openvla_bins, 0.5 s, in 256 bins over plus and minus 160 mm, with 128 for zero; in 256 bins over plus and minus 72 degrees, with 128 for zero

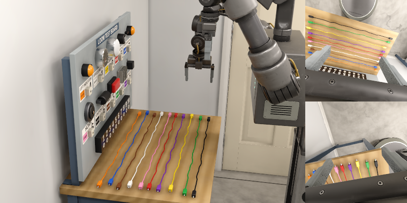R 229 -111 2120, 3 84 53, 98 8 -19, 110. L 207 -185 1608, 0 92 39, -17 38 -91, 110. Base. Camera 890, 0 -92 -39

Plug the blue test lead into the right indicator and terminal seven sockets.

109 134 125 128 127 128 153 96 148 124 128 90 112 162 128 128 128
